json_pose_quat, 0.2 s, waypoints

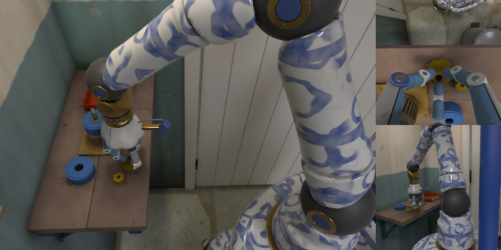R 362 -293 27, -1 0 -100, 74 67 0, 12, tips 0 -13 145, 13 7 145, -12 7 146. Base. Camera 363 114 632, -21 -59 -78, -94 33 1
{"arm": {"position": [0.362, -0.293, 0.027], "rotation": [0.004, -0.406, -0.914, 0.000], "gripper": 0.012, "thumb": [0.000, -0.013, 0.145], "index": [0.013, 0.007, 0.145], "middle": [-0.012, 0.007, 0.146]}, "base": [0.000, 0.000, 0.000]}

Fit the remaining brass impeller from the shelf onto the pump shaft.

{"arm": {"position": [0.362, -0.294, 0.047], "rotation": [0.003, -0.424, -0.906, 0.000], "gripper": 0.000, "thumb": [0.000, -0.004, 0.141], "index": [0.001, 0.000, 0.139], "middle": [0.000, 0.000, 0.139]}}
